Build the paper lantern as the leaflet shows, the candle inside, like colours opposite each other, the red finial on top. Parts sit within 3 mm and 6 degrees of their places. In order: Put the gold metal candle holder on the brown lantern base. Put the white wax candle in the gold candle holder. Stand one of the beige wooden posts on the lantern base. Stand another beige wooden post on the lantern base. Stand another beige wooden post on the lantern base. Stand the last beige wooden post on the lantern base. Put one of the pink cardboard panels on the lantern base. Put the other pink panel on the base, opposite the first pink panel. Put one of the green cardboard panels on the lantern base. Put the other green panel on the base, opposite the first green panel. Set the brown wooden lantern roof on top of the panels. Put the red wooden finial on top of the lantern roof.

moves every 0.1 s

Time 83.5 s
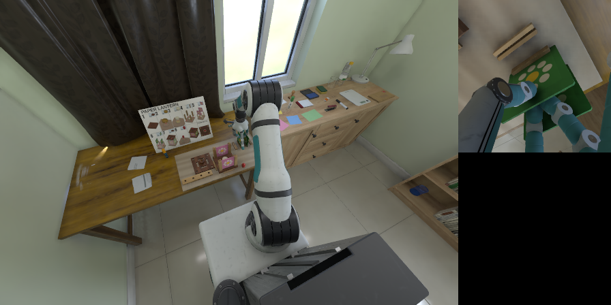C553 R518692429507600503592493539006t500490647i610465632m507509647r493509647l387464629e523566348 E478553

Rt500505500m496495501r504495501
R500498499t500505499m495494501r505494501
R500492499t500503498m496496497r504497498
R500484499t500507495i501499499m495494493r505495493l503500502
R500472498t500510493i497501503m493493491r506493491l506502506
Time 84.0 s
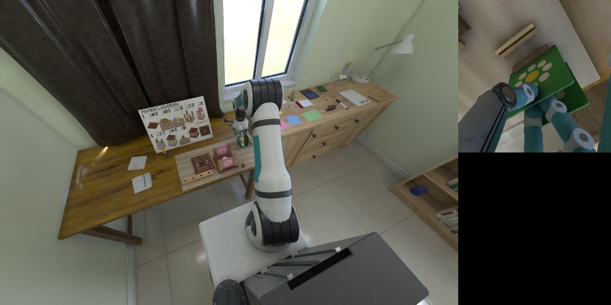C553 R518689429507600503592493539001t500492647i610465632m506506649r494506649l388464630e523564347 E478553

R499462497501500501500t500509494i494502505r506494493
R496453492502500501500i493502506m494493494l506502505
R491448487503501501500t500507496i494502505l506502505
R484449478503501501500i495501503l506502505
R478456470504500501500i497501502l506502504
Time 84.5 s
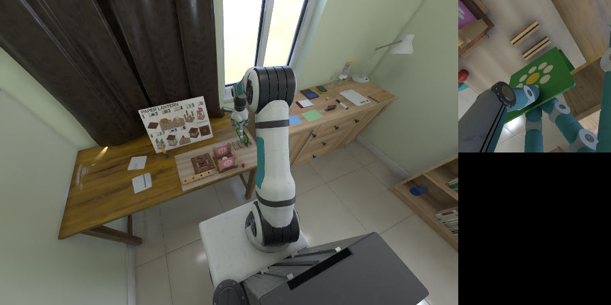C553 R514664424505600507592493538001t500494646i602467639m506507647r494507647l396467637e523549332 E478553

R473468463504500501500
R469479458504500502500i496501503
R466489455504500502500l505501503
R465496454504500502500i497501502l506502503
R466499453504500502500i501500499l506502503
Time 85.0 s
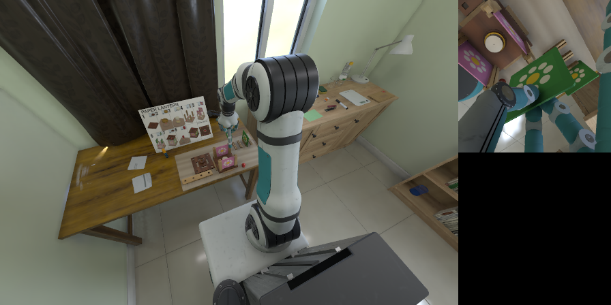C553 R496654402502599516593492537001t500494646i597468642m506507647r494507647l404469642e521536310 E478553

R467500454504500502500
R471500460504500501500l504501502
R477501467503500501500
R486505480
R494509491500500501500
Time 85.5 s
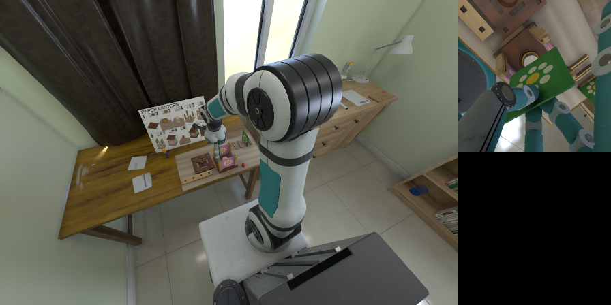C553 R482655383501597523593491536001t500494646i595469643m506507647r494507647l410471645e520532298 E478553

hold
R501502499
hold
hold
R501502500499499502500
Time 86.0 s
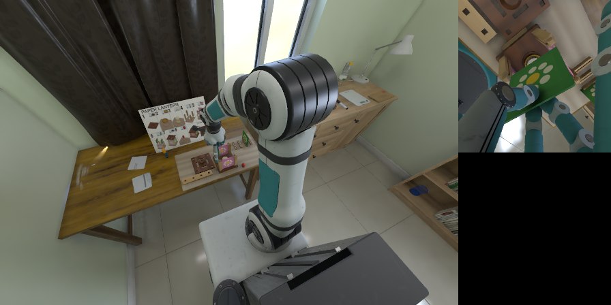C553 R481657382500597523593492536001t500494646i595469643m506507647r494507647l410471645e519532299 E478553

R501505500498498503500
R501506499
R501506499
R501506499
R502506499
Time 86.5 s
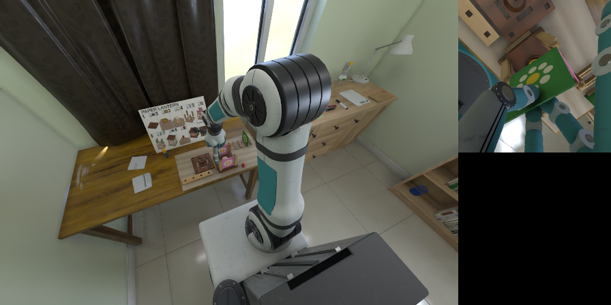C553 R481661382497598521592494538001t500494646i595469643m506507647r494507647l410471645e519533301 E478553

R502504498
R502502498
R502500498499500499500
R503500499496500499500
R503500502494500498500t500508495m494493495r507494495l501500500
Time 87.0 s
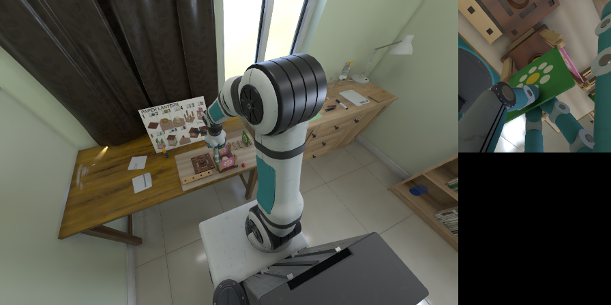C553 R482663382499599517592494538001t500494646i595469643m506507647r494507647l410471645e518534302 E478553

R503501504492500497500
R500502506491500496500
R498503507490500496500
R498502507493500497500
R499501506497500498500
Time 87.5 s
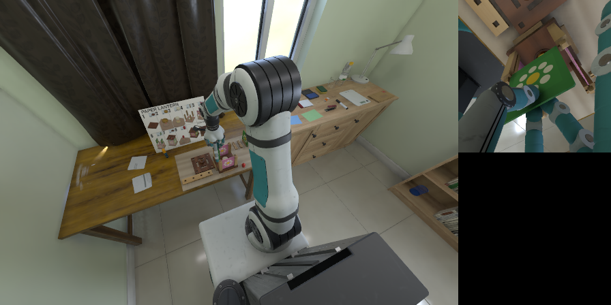C553 R481664385505600503592494539001t500494646i595469643m506507647r494507647l411471645e514538311 E478553

R500500503
R500500501
R499500500
R499500500
R499500499
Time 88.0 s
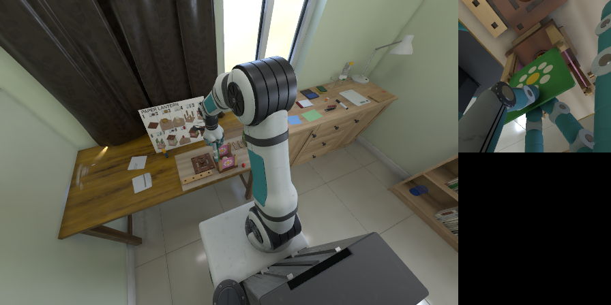C553 R480665386506600502592494539001t500494646i595469643m506507647r494507647l411471645e513539313 E478553

R499500499
R500500499
hold
hold
R502507499
R502516499500501500500
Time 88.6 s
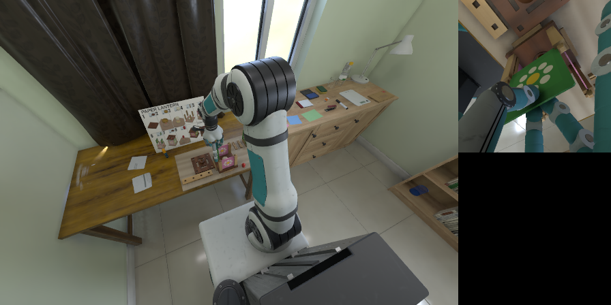C553 R480666385506600502592494539001t500494646i595469643m506507647r494507647l411471645e512539314 E478553

R502521500
R502523500
R502525500
R502526499
R501525499
